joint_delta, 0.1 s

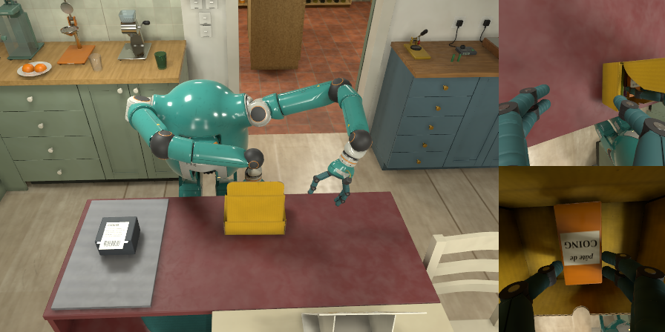R joints 123 6 -84 71 -78 80 0, 395 201 45, 3 1 -100, -2 -100 -1, 52, tips 0 -34 146, 12 34 147, -12 35 146. L joints 45 114 -30 93 -44 75 -94, 431 450 142, 15 -40 -90, -10 -91 39, 89, tips 0 53 146, 12 -52 147, -12 -52 147. Torso joints 437. Base. Camera 1412 144 1113, -76 3 -64, 4 100 0

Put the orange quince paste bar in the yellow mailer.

R520510520507520522509505t500497500i500503500m500503500 L493509492528506472506515t500507500i500492500m500492500 B500500500
